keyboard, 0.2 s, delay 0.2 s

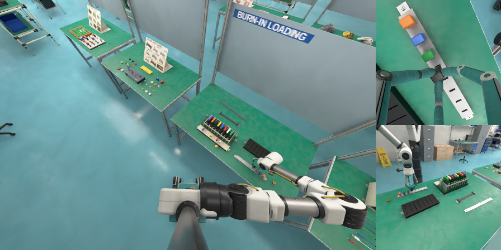R 559 1138 204, 1 100 1, -98 1 20, 12, tips 0 -13 198, 11 6 198, -10 7 199. Base. Camera 1198, -1 88 48, 100 1 0

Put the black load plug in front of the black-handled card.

> a33 r10 w29 z9
